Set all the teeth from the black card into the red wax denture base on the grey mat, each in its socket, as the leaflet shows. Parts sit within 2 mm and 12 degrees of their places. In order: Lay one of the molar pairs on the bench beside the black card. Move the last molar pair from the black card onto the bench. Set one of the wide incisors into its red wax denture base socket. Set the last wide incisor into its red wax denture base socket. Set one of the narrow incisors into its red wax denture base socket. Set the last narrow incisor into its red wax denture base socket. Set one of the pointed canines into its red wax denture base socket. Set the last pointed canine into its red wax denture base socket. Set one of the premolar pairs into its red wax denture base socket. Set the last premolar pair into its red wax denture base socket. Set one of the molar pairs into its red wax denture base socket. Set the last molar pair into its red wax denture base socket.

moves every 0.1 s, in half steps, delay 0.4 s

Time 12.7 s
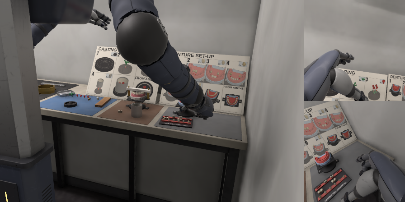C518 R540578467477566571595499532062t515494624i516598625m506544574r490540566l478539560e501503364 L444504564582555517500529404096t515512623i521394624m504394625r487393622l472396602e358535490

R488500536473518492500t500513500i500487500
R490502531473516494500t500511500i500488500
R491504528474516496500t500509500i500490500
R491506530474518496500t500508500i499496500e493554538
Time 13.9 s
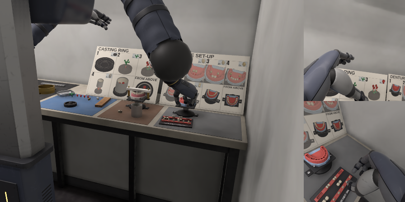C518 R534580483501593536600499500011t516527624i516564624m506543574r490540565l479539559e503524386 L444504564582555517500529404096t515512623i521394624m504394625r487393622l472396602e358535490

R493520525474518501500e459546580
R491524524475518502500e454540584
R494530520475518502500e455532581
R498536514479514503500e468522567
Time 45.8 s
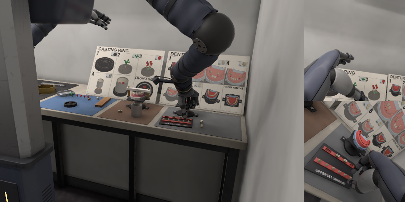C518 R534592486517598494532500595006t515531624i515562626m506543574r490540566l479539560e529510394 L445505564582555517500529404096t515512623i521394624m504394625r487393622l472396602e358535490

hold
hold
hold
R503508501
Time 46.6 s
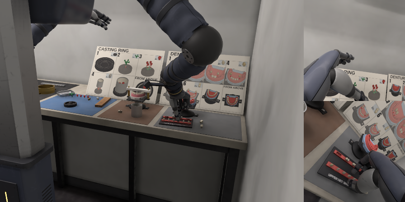C518 R531595487518598494532500595007t515531625i515562626m506543575r490540566l479539560e527513395 L445505564582555517500529404096t515512623i521394624m504394625r487393622l472396602e358535490

hold
hold
Rt500506500i501493500
hold
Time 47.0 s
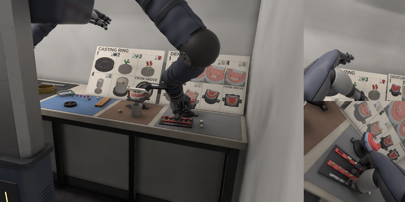C518 R531598487518598494531500595007t515531625i515562626m506543575r490540566l479539560e526515395 L445505564582555517500529404096t515512623i521394624m504394625r487393622l472396602e358535490

Rt500506500i501492500
Rt500505500i501496499
Rt500502499i501495498
Rt500506498i501491497m500500498r500500499l500500499
Rm500500497r500500497l500500497
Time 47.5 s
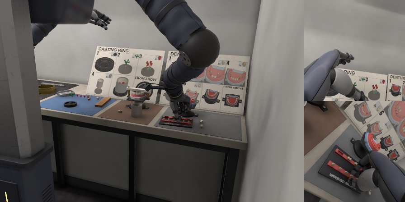C518 R531597488518598494532500595000t515536625i516558627m506543575r490540566l479539560e526515395 L445505564582555517500529404096t515512623i521394624m504394625r487393622l472396602e358535490

Rt501505498m500500497
Rm500500497r500500497
Rm500500497r500500497l500500498
Rm500500497l500500498
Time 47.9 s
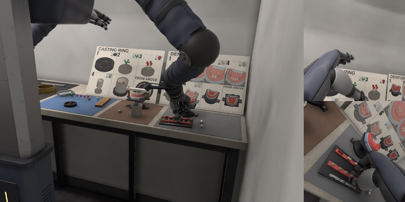C518 R531597488518598494531500595000t515539624i516555626m506543573r490540565l479539559e526515395 L445505564582555517500529404096t515512623i521394624m504394625r487393622l472396602e358535490

R499500498m500500497r500501498l500501498
R499494498
R500480500
R501462502t500503499i501494498m500501498r500501499l500501499
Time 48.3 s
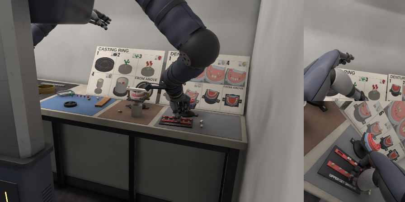C518 R531597488518598494531500595000t515539623i516555626m506543569r490540561l479539556e526515395 L445505564582555517500529404096t515512623i521394624m504394625r487393622l472396602e358535490

R506446508502498499500
R512430523504494498500
R517430538504492498500t500499502i500500501m500499508r500499507l501498506
R514460531t500501502
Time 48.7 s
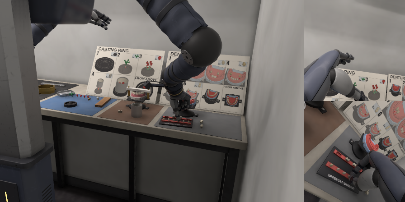C518 R531593488518598494532500595000t516541623i517550625m506544567r490541560l478540554e528512395 L445505564582555517500529404096t515512623i521394624m504394625r487393622l472396602e358535490

R505490511t500503501
Rt500503499i500496499l500500501
Rt501506498i501494498m500500499r500500498l500501498
Rm500500497r500500497l500500498
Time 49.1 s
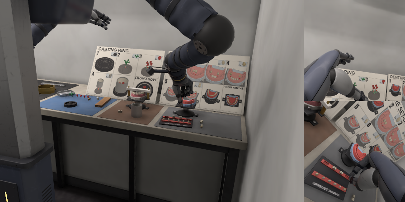C518 R534580494519598497528498596000t515539625i517552626m506543572r490540565l479539558e534506397 L445505564582555517500529404096t515512623i521394624m504394625r487393622l472396602e358535490

Rr500500498
R497494493t500503499i500497499l500500499
R491486480t500497499i499504500m500500501r500500501l500500501
R487514471498504501500t500492499i498510500m500500503r500500502
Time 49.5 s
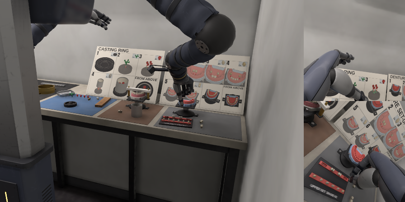C518 R534580494519598497528498596000t515540625i517551626m506543573r490540564l479539558e534506397 L445504564582555517500529404096t515512623i521394624m504394625r487393622l472396602e358535490

R485558472498506501500t500491500i498514501l500500502
R489572481498506501500i499508500
R497558493498504501500
R498536501
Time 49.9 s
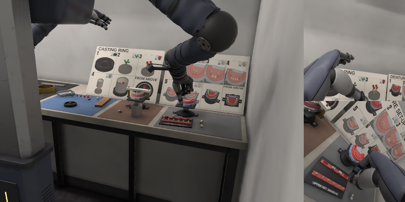C518 R532580490519598496529498596000t515538624i516554625m506543572r490540565l479539558e533506394 L445505564582555517500529404096t515512623i521394624m504394625r487393622l472396602e358535490

R500518500
hold
R499502498i500501500
hold
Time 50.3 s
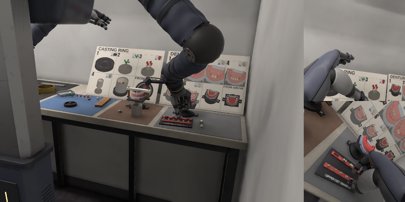C518 R531593487518598494532500595007t515531624i515562625m506543574r490540566l479539560e527513394 L445505564582555517500529404096t515512623i521394624m504394625r487393622l472396602e358535490

hold
R500508500
R500516500
R500516500
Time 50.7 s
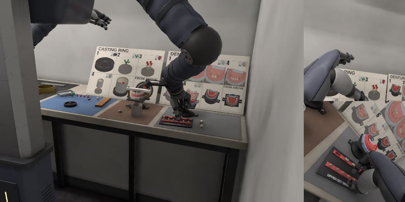C518 R531594487518598494532500595007t515531624i515562625m506543574r490540566l479539560e526513394 L445505564582555517500529404096t515512623i521394624m504394625r487393622l472396602e358535490

R500510500
R500506500
hold
hold
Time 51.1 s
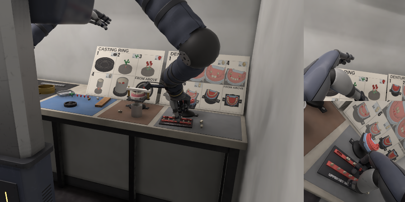C518 R531597487518598494532500595007t515531625i515562625m506543574r490540566l479539560e525515394 L445505564582555517500529404096t515512623i521394624m504394625r487393622l472396602e358535490

hold
Rt500506500i500495500
hold
Ri500495500
Rt500505500i501495500
Rt500505500i500499500
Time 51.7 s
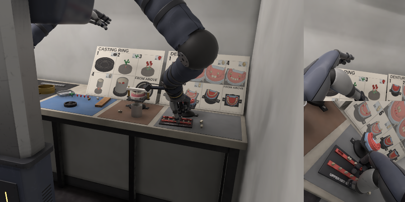C518 R531598487518598494532500595007t515531625i515562625m506543574r490540566l479539560e525515395 L445505564582555517500529404096t515512623i521394624m504394625r487393622l472396602e358535490

Rt500503500
Rt501504498i501494498m500500499l500500499
Rt501505498i502492498m500500497r500500497l501500497
Rt501506498i502491498
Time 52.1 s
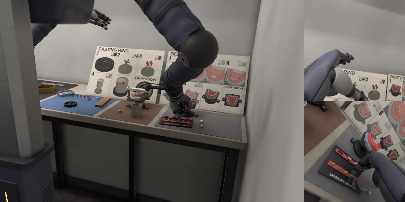C518 R531597487518598494532500595000t515537625i516558626m506543574r490540566l479539560e525515395 L445505564582555517500529404096t515512623i521394624m504394625r487393622l472396602e358535490

Ri501493498m500500497
Rm500500497r500500497l500500498
Rm500500497l500500498
Rm500500497
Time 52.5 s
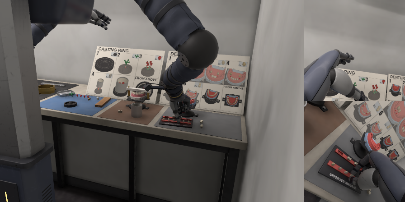C518 R531597487518598494532500595000t515539624i517556626m506543572r490540564l479539558e525515395 L445505564582555517500529404096t515512623i521394624m504394625r487393622l472396602e358535490

R499500498m500500497r499501498l500501498
R499498498
R500496500
R500494500
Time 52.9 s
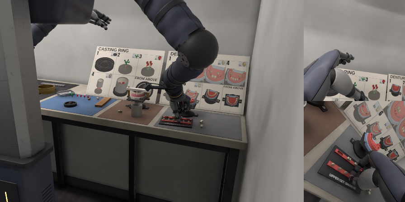C518 R531597487518598494532500595000t515539624i516555626m506544569r491540561l479539555e525515395 L445505564582555517500529404096t515512623i521394624m504394625r487393622l472396602e358535490

hold
hold
hold
hold
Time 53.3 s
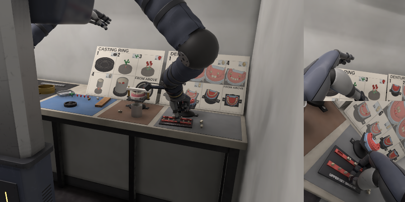C518 R531597487518598494532500595000t515539624i516555625m506544566r490541559l478540554e525515394 L445505564582555517500529404096t515512623i521394624m504394625r487393622l472396602e358535490

hold
hold
hold
hold
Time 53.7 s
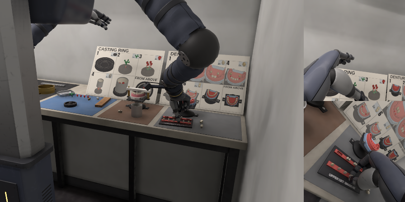C518 R531596487518598494532500595000t515539624i516555625m506544566r490541559l478540554e525515394 L445505564582555517500529404096t515512623i521394624m504394625r487393622l472396602e358535490

R500492500
R500484500
R501472502
R502458505
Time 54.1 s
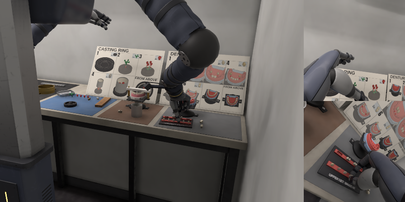C518 R531596487518598494532500595000t515539624i516555625m506544566r490541559l478540554e525515394 L445505564582555517500529404096t515512623i521394624m504394625r487393622l472396602e358535490

R507440516502496499500e536466506
R514430531504492498500e546460515
R524438549504492500500
R529452561504490500500
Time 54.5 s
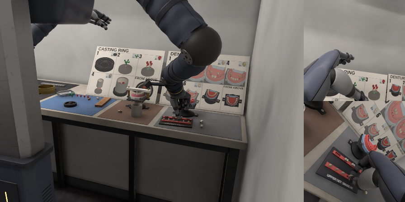C518 R531592488518598494532500595000t515539624i516555625m506544566r490541559l478540554e528512394 L445505564582555517500529404096t515512623i521394624m504394625r487393622l472396602e358535490

R533472570504490498500
R534490572504492500500
R524504555504496500500
R515512533502498499500
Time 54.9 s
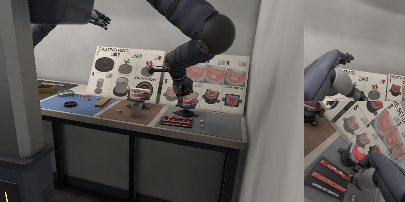C518 R535578496519598498526497596000t515539624i516555625m506544566r490541559l478540554e537505400 L445505564582555517500529404096t515512623i521394624m504394625r487393622l472396602e358535490

R507512516
R503506507
hold
hold
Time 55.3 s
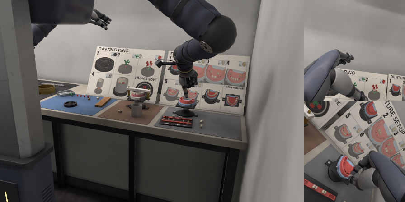C518 R541577510519598501521494598000t515539624i516555625m506544566r490541559l478540554e538508409 L445505564582555517500529404096t515512623i521394624m504394625r487393622l472396602e358535490

R500504500500502500500
R500508500500504500500
R500508500502504499500
R500508500
